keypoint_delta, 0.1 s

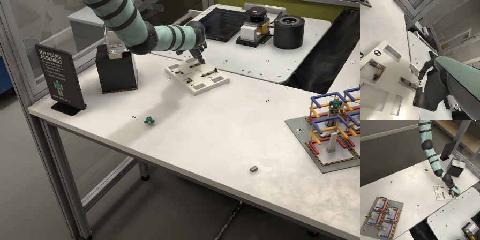R 10 807 1504, 29 94 18, -30 -9 95, 10, tips 15 28 109, 22 63 109, 5 43 70, -11 41 62, -27 38 57. Base. Camera 847, -5 59 81, 100 8 0

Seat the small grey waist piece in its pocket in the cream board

R500485500499500504501500496t500502500i500501500m500500503r500500503l500500502 B500500500
